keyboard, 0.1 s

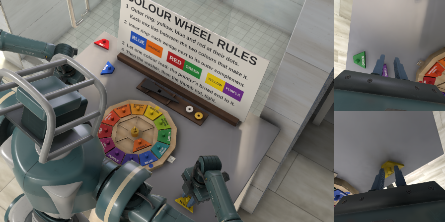R 122 1378 563, -22 97 -11, 44 -1 -90, 27. L -304 1341 968, 0 100 0, 91 0 -42, 27. Base. Camera 1401, 3 83 55, 100 -4 0

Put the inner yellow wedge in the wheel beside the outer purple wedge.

R> x19
